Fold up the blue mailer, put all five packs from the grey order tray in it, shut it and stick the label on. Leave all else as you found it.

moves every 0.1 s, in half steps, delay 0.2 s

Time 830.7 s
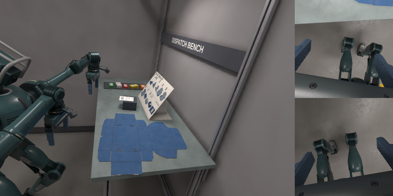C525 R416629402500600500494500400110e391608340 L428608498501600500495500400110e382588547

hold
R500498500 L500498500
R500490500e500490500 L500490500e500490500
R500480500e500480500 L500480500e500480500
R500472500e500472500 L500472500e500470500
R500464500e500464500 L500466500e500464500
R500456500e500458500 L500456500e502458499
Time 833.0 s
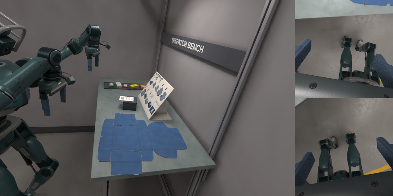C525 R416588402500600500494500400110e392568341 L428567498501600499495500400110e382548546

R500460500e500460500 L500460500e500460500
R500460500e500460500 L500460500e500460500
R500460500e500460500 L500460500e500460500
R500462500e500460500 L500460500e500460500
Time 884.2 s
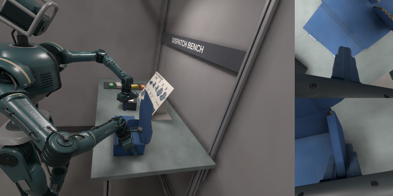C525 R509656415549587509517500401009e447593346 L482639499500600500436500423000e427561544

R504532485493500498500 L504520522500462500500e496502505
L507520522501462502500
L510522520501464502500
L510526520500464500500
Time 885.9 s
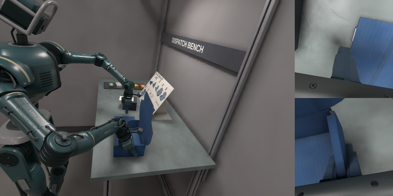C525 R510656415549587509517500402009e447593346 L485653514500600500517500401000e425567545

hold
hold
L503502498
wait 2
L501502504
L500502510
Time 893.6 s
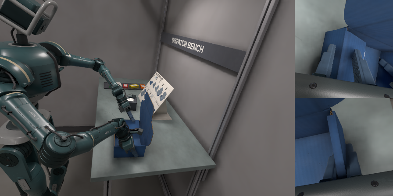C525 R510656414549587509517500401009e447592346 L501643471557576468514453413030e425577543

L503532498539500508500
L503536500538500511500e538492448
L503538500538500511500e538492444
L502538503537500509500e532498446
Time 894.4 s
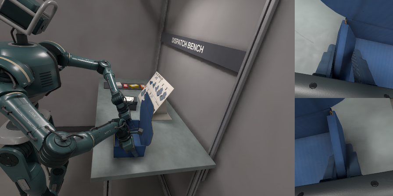C525 R510656414549587509517500401009e447592346 L501652470550586509517501401030e438576524

hold
hold
L502504509501500502470
L501506514503500500500
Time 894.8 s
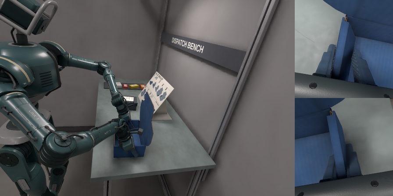C525 R510656414549587509517500401009e447592346 L501653470549586509516501401029e438576524

L500506520506498501500
L500508520510498503500
L501510514
hold
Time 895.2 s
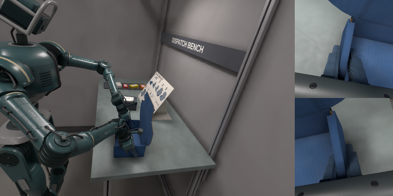C525 R510656414549587509517500401009e447592346 L500652472550586510517501401009e437575526

hold
L503514508504500502497
L503516508
L503524508504500502500
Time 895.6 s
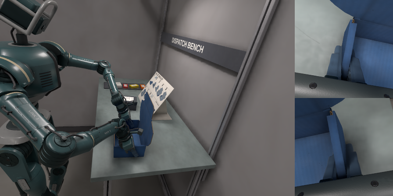C525 R510656414549587509517500401009e447592346 L500652472550586509517501401009e437576526

L503532508
L503540508504500502507
L503548508
L500544507504500505507
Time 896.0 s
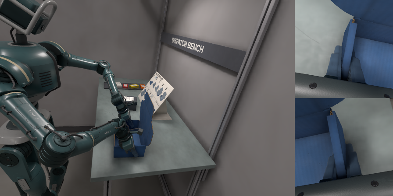C525 R510656414549587509517500401009e447592346 L500654472550586509517501401010e437577526

L500538507
L500536507
hold
hold
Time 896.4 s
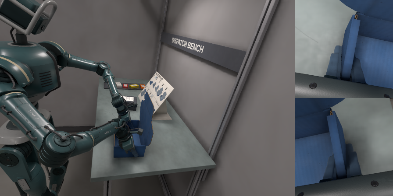C525 R510656414549587509517500401009e447592346 L500656472548587509517501401010e437578525

R500518497494500499505 L503518508503500498505e504500495
R498504501 L502504509
R491502512493502498500 L498502517503502498500
R481500522495506496500 L493500528503504498500
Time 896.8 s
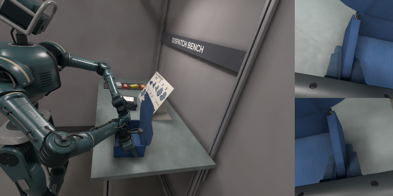C525 R510656414549587508517500401010e447592345 L500656473548587509516501401009e438577525

R469500536495508496500 L489500538503506498500
R461500547496512498500 L485502546503508498500
R451502558496514498500 L479502559504512499500
R446502564496514498500e512518559 L475502567504514499500
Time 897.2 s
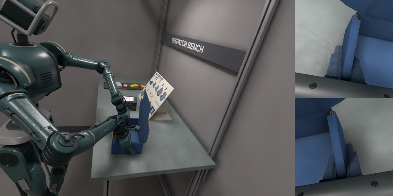C525 R503656422549587505510500400010e447595350 L497656482549587506510501400009e434575533

R445500567495514496500 L475504569504514499500
R445500567495514496500 L475504569503514498500e459480551
R444502565496514498500 L473504571503514500500e456482548
R446502564496514498500 L472504569503514500500e452486546
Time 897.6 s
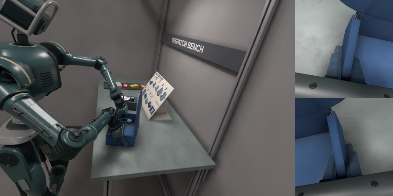C525 R492656435550587500500500400010e449600362 L492656494550587501500501400009e424572546

R452500559496512498500 L476504564503512498500e458490537
R456500551496510498500 L480504553503512498500
R466502538496508498500 L486504541
R478502527496506498500 L490504530503506500500
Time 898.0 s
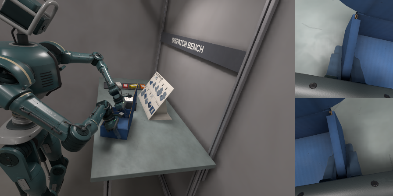C525 R481656448549587495490499400010e448604376 L487656507550587496490501400009e415568555

R488502514 L496506518
hold
hold
hold
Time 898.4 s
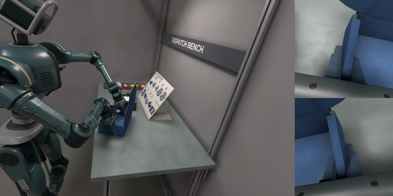C525 R478656452548587493487500401010e447605380 L486656511549587495488501401009e412567556

hold
R499500498 L501504504503500498500
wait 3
R500486497494498499517 L501496504502498499517
R500466497 L501488504
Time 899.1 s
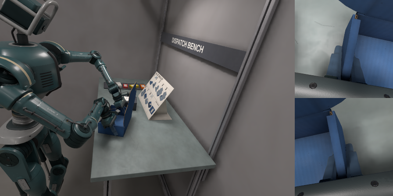C525 R478656452549587493487500401010e447605380 L486656511550587495487501401009e412567557

R501440502 L504474502503500498500
R500424500e521468504 L502466499
R501412484500500500500e524462489 L502454499
R501412464501500504500 L501444502
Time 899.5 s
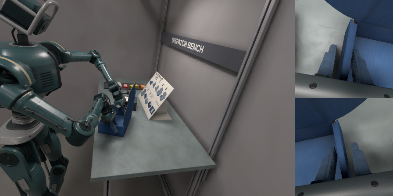C525 R477644451549587492488497401027e450601381 L486651511550586496488503401026e411565558

R502442433500496510500 L500434500
R503478405498494514500 L496432501500498503500
R502496390499494516500 L484438505499492508500e485464506
R501500389501494517500e477484384 L472448509498486514500e483464508
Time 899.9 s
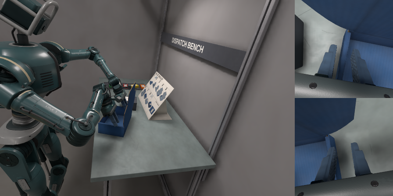C525 R478631435543590494492497400027e452596368 L485636512549587497489502401026e407559560

R500500387501492517500e467476384 L466462511498484517500
R501498389501492517500e459472390 L464474512496482518500
R499500390501494517500e454472399 L462482513496482518500
R502498390499494516500 L462482513496482518500
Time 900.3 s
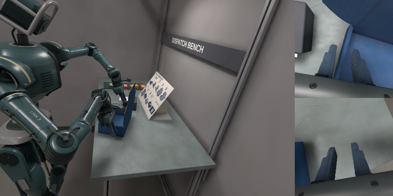C525 R478631414533594497497497400027e445592343 L478629514540592500500500400026e404554562

R499500390499492516500 L461482512496482518500
R499498390501492517500 L461482512496482518500
R501498389501494517500 L462482513496484518500
R501498389499494516500 L461484512497484520500
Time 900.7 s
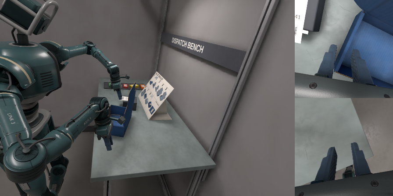C525 R478630387521598499504498400027e433584323 L469624517526597501515497401026e400552563

R499498390499494516500 L461484512497482520500
R501498389501494517500 L461482512498482517500
R499498390501492517500 L461482512498482517500
R499496393499492516500 L464482512496482518500
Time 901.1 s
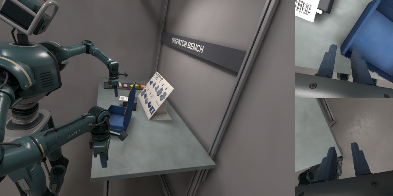C525 R478630363509600500509499400027e420576312 L460620520512599502528498404026e397551564

R500496407498494514500 L466482511498484517500
R500498427500496510500 L470486510498486514500
R499500458500498507500 L482492506497492510500
R499500486
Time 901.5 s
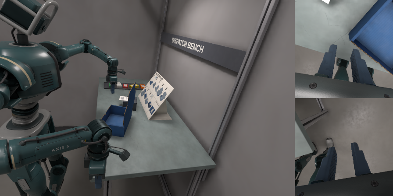C525 R478629346501600500513500401027e412570307 L454617522502600500538500407026e393550566

L500500500
hold
hold
hold
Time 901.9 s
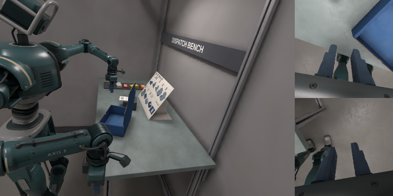C525 R477629344500600500514500401027e412570307 L453617522500600500539500408026e393550566

L499500498
L497500500
hold
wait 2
B500501499
